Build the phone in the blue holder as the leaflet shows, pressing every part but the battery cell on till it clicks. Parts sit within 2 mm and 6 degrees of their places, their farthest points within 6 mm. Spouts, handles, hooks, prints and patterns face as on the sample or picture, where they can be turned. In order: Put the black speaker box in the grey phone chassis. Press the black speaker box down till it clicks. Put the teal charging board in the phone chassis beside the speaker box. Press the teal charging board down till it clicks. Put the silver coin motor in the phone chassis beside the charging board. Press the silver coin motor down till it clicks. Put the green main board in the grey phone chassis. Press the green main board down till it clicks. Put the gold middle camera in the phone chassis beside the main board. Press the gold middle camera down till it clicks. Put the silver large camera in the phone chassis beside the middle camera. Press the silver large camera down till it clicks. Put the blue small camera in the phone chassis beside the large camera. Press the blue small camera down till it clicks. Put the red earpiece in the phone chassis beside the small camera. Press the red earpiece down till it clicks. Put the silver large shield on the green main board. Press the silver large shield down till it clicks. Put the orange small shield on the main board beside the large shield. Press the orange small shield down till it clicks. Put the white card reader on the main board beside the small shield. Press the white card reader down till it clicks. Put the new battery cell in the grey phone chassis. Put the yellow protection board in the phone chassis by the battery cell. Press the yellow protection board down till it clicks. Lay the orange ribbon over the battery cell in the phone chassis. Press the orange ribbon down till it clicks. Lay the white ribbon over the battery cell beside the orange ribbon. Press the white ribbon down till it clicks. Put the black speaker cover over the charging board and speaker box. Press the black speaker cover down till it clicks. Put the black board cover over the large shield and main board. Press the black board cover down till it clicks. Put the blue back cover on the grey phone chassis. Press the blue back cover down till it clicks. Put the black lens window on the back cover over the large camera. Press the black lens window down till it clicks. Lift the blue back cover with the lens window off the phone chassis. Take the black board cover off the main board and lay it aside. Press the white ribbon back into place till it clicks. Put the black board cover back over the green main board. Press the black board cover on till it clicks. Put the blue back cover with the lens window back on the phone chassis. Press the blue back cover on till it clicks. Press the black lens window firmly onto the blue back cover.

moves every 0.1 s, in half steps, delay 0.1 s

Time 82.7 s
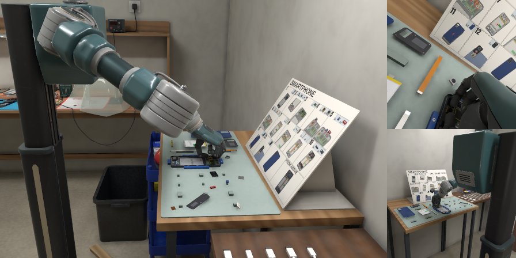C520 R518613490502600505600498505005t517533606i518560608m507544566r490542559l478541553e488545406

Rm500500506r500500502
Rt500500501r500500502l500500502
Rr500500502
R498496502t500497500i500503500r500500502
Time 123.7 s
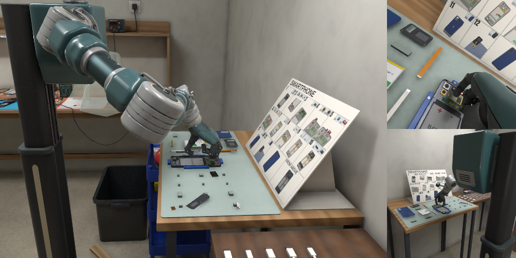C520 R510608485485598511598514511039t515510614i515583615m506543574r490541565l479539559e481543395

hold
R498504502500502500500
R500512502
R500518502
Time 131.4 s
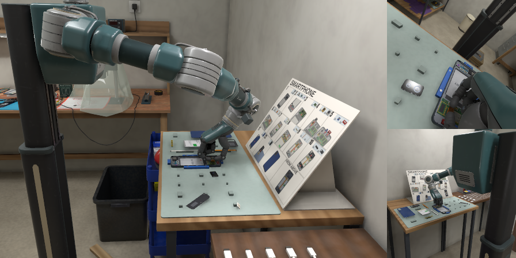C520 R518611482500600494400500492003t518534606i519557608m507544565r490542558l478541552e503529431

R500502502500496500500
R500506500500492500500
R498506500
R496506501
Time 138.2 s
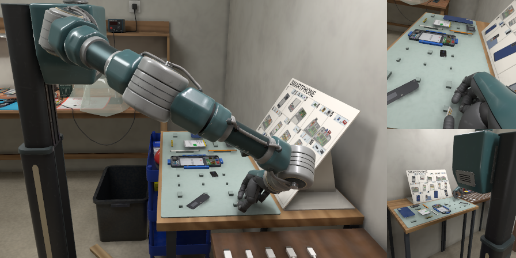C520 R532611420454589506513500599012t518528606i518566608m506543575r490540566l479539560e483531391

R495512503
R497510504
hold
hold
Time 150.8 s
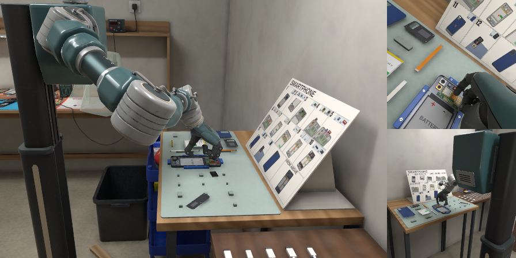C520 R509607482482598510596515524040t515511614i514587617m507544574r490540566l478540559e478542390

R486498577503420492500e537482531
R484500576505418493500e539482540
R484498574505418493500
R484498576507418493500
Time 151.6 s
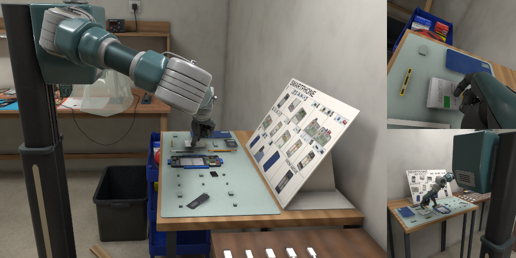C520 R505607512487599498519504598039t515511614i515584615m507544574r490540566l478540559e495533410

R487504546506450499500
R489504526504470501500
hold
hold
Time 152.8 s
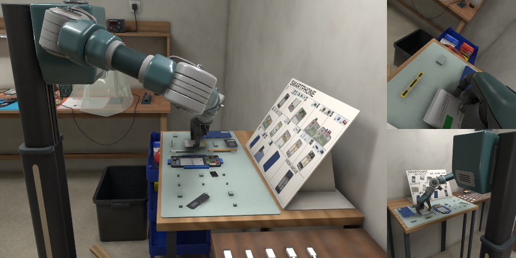C520 R503611520488599498487500599039t515511614i515584615m507544574r490540566l478540559e499537422

Ri500499500
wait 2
Rt500504500i500495500
Rt501506499i501494499m500500498r500500498l501500498
Rm500500497r500500497
Rm500500497l500500497
R498500500m500500497r500501498
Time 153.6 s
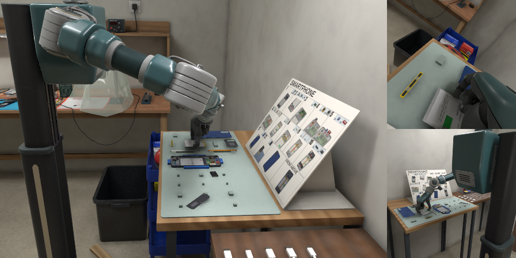C520 R503611520489599498487500599035t515512613i516581614m507544572r490540563l479540557e499537422

Rt500505499i500495499r500501498
R496498501t500506499i500494499m500500497l500501498
Ri500493498r500501498
R498498502t500507499i501492498m500500498r500501498l501501498
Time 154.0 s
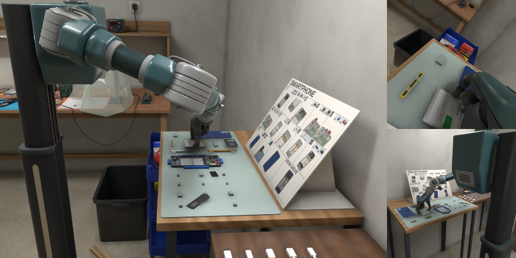C520 R503610520488599498487500599035t515513613i515581614m507544568r490541561l478540555e499537422

R500496502t500508499i501491498m500500498r500501498
Rt500510498i501491498m500500498r499501498l500500498
hold
Rt500511498i501489498m500501498r500501498l500501498
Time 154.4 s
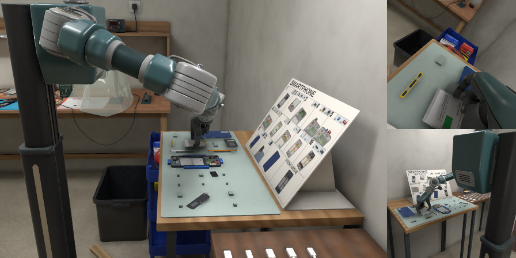C520 R503610520488599498487500599036t515512613i515581614m507544566r490542558l478541553e499536422

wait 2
R498492502
R496486499t501512498m500500498r499500499
R497486483
R495492460498502500500e491486462
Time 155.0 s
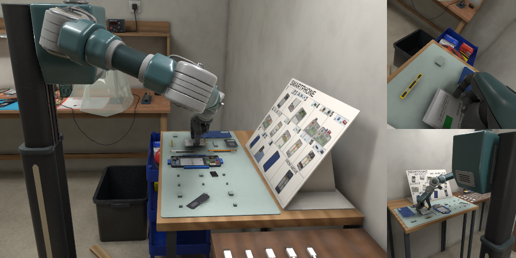C520 R503609520488599498487500599036t515513613i515581614m507545564r490543557l478542551e499536421

R494498422e476486431
R492498391500504500500e459484403
R489500374e445484390
R488502378500504500500e439486399
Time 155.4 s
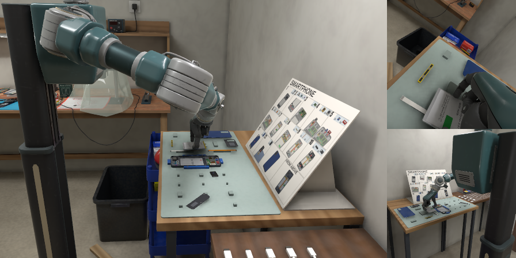C520 R502608506489599498489501599036t515513613i515581614m507545562r489543557l478542551e494533408

R491506407e449492425
R495510440e464496453
R497508473
hold
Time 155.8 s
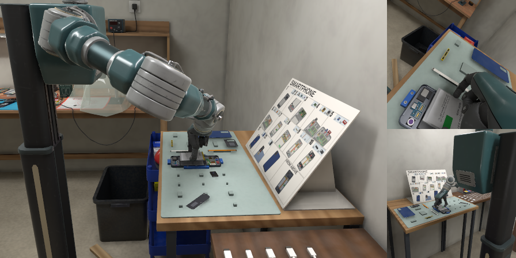C520 R501609485489599499491500600036t515513613i515581614m507545562r489543557l478542551e484531392

hold
R498498502
R498498502500502500500
hold
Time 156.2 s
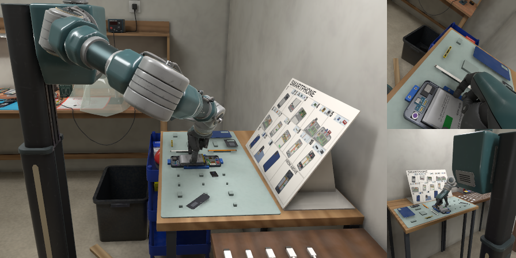C520 R501609484488599498490501600036t515513613i515581614m507545562r489543557l478542551e483531392

hold
R500504502499500504500
R500506502499500508500
R500508502
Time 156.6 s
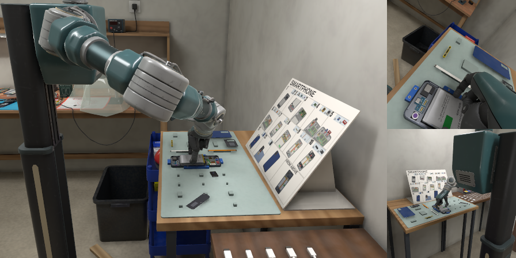C520 R501610484487599498491500600036t515513613i515581614m507545562r489543557l478542551e483531392

R498506502
R498504502
Rt500511498i502488497
R498500502
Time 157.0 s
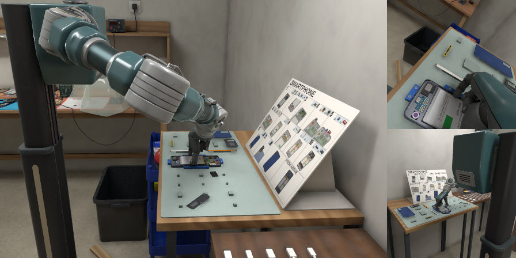C520 R501611484485599498491501600036t515513613i515581614m507545562r489543557l478542551e484532392

hold
hold
Rt500506499i501494499
Rt501500500i499500500
Rt500499502i500501502
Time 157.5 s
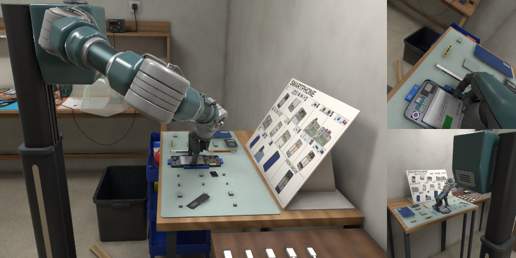C520 R501611484485599498491501600036t515513613i516581614m507545562r489543557l478542551e484532392

R498498502
R498496502
R498494502
R498492502
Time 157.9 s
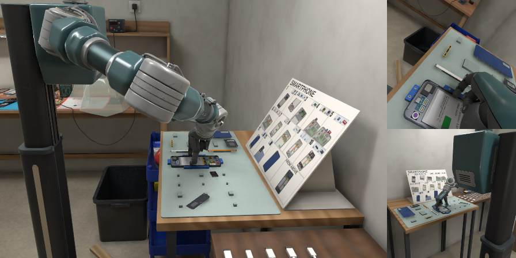C520 R501611484485599498491501600036t515513614i516582616m507545562r489543557l478542551e484532392

R498486502t500499500m500499502r500499501l500499501
R498488502t500499500i500501500m500499506r500498503l500498504
R498492502t500498500m500499508r500499503l500499503
Ri499501500m500499507r500499506l501498503
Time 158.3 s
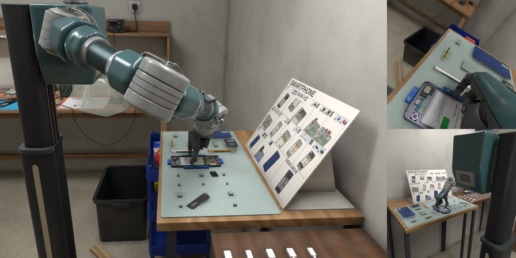C520 R501609484485599498491501600037t515511615i516582616m507544565r490542558l478541553e484531392

Rm500500506l501499504
Rr500499505l501499504
R497498504500498500500t500503496i500498496l501500504
R494494513500486500500t500508492i501493492r500500502
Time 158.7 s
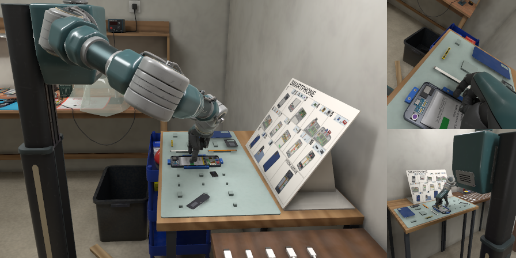C520 R501608484485599498491501600039t515510615i515583616m507543573r490541564l479539558e484531392

R485492528500472498500t501512492i502489492l500500501
R474492550501448496500t502510495i502490495
R465496567501426494500t501509499i501491499e553516585
R459498578503412496500t501509500i501489500e561514609
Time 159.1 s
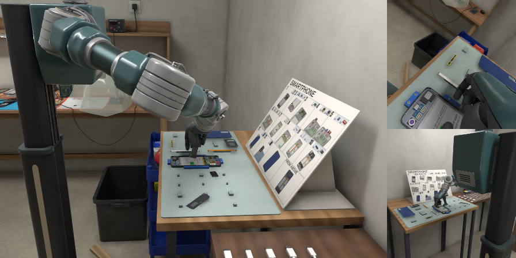C520 R498607489487599496473500596023t516521607i517572608m507544574r490541566l478539560e488532397

R457500581505408497500i501493501e557514622
R455500581507406497500i501495500
R455500579507408497500t500504500i500499500
R457504578507410497500t500500498i501493497m500500499r500500499l501501499
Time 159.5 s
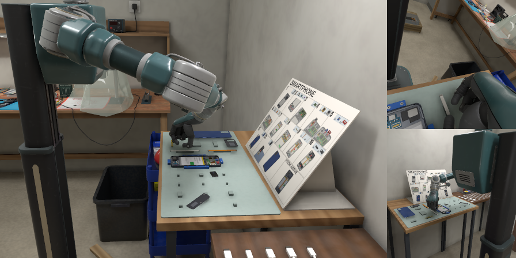C520 R491607504493599492421499561009t517530607i518563608m507544574r490541566l478539560e499535421

R460510572506416499500t500498500i500498500m500500501r501500500l501500500e513510637
R469514555504434499500t500502500
R479514537502456498500t501507498i501495498m499500500r500500499l500500499
R489510516502478500500t500501500i500501500m499500500r499500500l500501500
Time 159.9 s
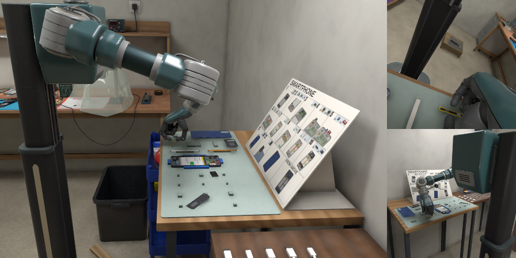C520 R483609519498600494400498508007t517530606i518560608m507543574r490541566l479539560e502538447

R495504505500492500500t500502499i500498499
Rt500499501i499503501r500500501l500500501
hold
hold
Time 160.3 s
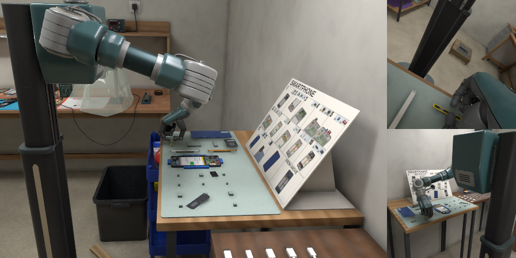C520 R482610521499600494400498498003t518534606i518559607m506544574r490541566l479539560e501539452

R500504502i500501501
R500510502
R498512502
R498510500
hold
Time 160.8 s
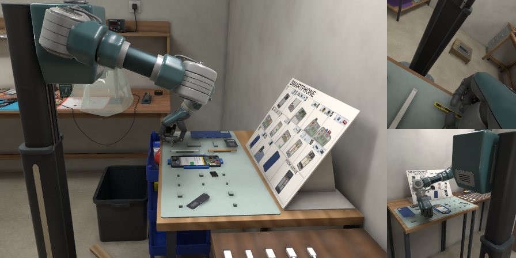C520 R482612521499600494400499498004t518534606i518560608m506544574r490541566l478539560e501540452

hold
hold
Rt500503500i500497500
Rt500505500i500495500
Ri500495500
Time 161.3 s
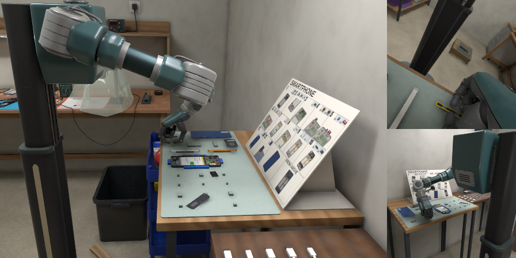C520 R482612521499600494400499498002t518535606i518559608m506543574r490541566l478539560e501540452

R498500502i501495500
Ri501495499
Rt500497500i500499499
Rt500500499i500498498m500500499r500500499l500500499
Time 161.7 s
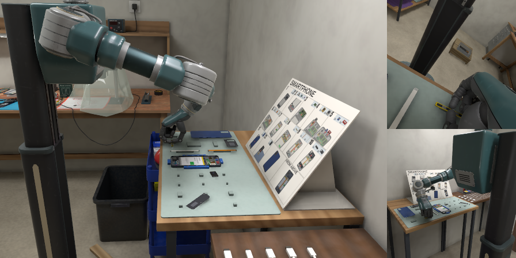C520 R482612521499600494400499498000t518538607i519555609m506543574r490541566l478539560e501540452

Rt500501498i500498498m501500497r500500497l501500497
R498498502t500503499i500496499
R498492502m500500497r500500497
R500486498m500500497r500500497l500500498
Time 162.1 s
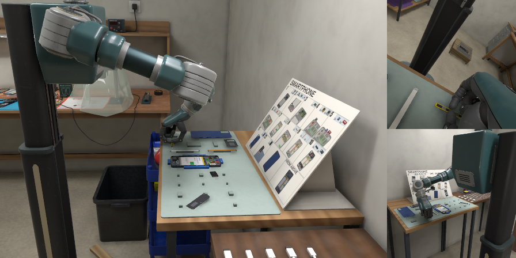C520 R482612521499600494400499498000t518536606i519554608m507543571r490540563l479539557e501540452

R510484488i501497498m500500497l500500498
R523488472m500500497r500501497l500501498
R545492445m500501498l500501498
R563496422e506480436
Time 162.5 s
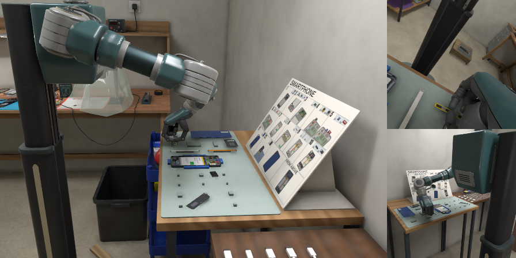C520 R486610517499600494400498498000t517536607i519553608m507543567r490541560l479540555e502539450

R576498408e503480429
R581500405e500480433
R578502407e497484440
R573502414e495486450
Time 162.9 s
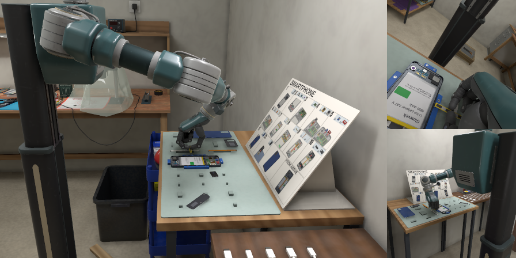C520 R501609498499600494400498498000t517536607i519553608m507544567r490541559l478540554e502535436

R555508433e494494466
R537510456e497498483
R516508481
hold
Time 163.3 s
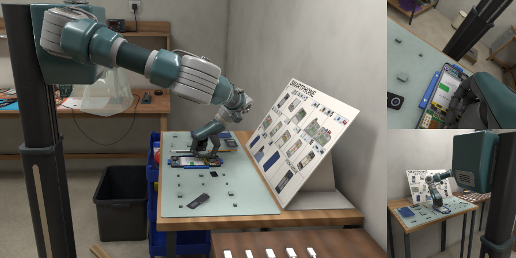C520 R512611486498600494400498498000t517536607i519553608m507544567r490541559l478540554e502533428

R498500502
hold
Rt501504497i500498499
R498502502502502498500
R495506503508504499500
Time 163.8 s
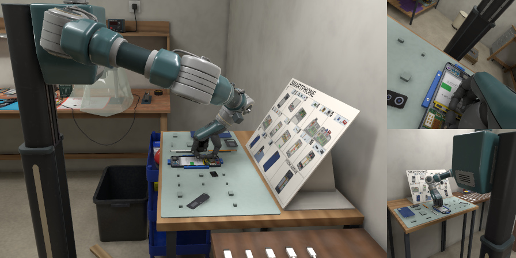C520 R512611485498600494400498498000t517536607i519553608m507544567r490541559l478540554e502533428

R493508503508504499500
R495508503
R497504504502502500500
hold
